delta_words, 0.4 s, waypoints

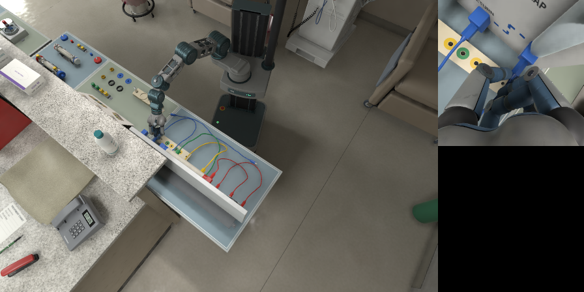R -413 1374 693, -13 84 -52, -78 24 58, 1, tips 0 -10 157, -16 0 125, 0 11 157, 23 0 95. Base. Camera 2247, -3 91 41, 100 3 0

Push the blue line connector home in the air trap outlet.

R left 1 up 2 near 1 tipaway 0 open 37t500472498i496500496m500515499r501500503 B500500500
